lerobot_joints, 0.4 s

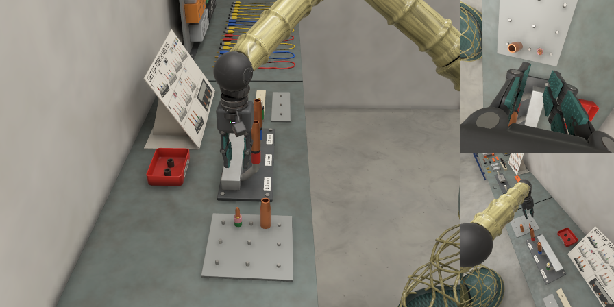R joints 132 21 48 90 -48 -71 -30, 786 -59 213, 0 0 -100, 98 -22 0, 33. Torso joints 533. Base. Camera 825 870 879, -2 -82 -58, -100 6 -5
{"j1.pos": 132.4, "j2.pos": 20.7, "j3.pos": 47.7, "j4.pos": 90.4, "j5.pos": -48.3, "j6.pos": -71.2, "j7.pos": -29.9, "grip.pos": 30, "t1.pos": 532.7, "forward.pos": 0.0, "left.pos": 0.0, "turn_left.pos": 0.0}

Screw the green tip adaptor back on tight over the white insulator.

{"j1.pos": 126.6, "j2.pos": 18.0, "j3.pos": 46.6, "j4.pos": 91.3, "j5.pos": -52.1, "j6.pos": -64.2, "j7.pos": -30.0, "grip.pos": 30, "t1.pos": 532.1, "forward.pos": 0.0, "left.pos": 0.0, "turn_left.pos": 0.0}
